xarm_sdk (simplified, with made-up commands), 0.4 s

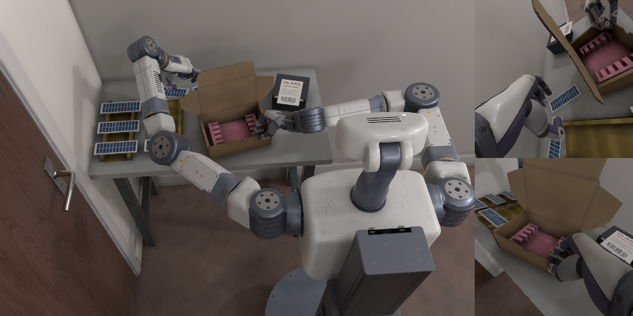R 453 208 864, -12 48 -87, 94 35 7, 0, tips 17 42 123, 23 56 125, 6 54 123, -10 43 55, -22 42 51. L 631 453 940, 7 3 -100, -35 94 1, 33, tips 15 -14 109, 15 -80 110, 6 -44 74, -10 -41 66, -21 -39 60. Base. Camera -432 289 2049, 56 0 -83, -5 -100 -4
right.set_servo_cartesian([453.4, 207.9, 864.2, 175.7, -29.4, 112.5])
right.set_gripper_position(0)
right.move_thumb(17.0, 42.4, 123.0)
right.move_index(22.9, 56.4, 124.6)
right.move_middle(5.8, 54.5, 123.3)
right.move_ring(-10.0, 43.1, 55.1)
right.move_little(-22.0, 41.9, 50.7)
left.set_servo_cartesian([630.6, 453.3, 940.4, 179.5, 4.3, -159.6])
left.set_gripper_position(291)
left.move_thumb(15.3, -14.0, 109.2)
left.move_index(15.3, -80.0, 109.9)
left.move_middle(6.1, -43.7, 74.2)
left.move_ring(-9.9, -40.5, 66.1)
left.move_little(-21.4, -39.3, 59.6)
base.move(0.0, 0.0, 0.0)

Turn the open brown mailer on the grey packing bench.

right.set_servo_cartesian([479.8, 195.9, 860.1, 176.0, -29.5, 128.9])
right.move_thumb(16.0, 55.4, 118.0)
right.move_index(21.9, 47.4, 121.6)
right.move_middle(6.2, 50.3, 121.3)
right.move_ring(-10.2, 43.5, 55.3)
right.move_little(-21.3, 41.1, 50.7)
left.set_servo_cartesian([631.2, 453.5, 939.7, 179.4, 4.2, -159.6])
left.move_thumb(15.3, -13.9, 109.1)
left.move_index(15.3, -80.1, 109.9)
left.move_middle(6.9, -43.7, 74.4)
left.move_ring(-10.0, -40.8, 66.2)
left.move_little(-21.0, -39.3, 58.9)
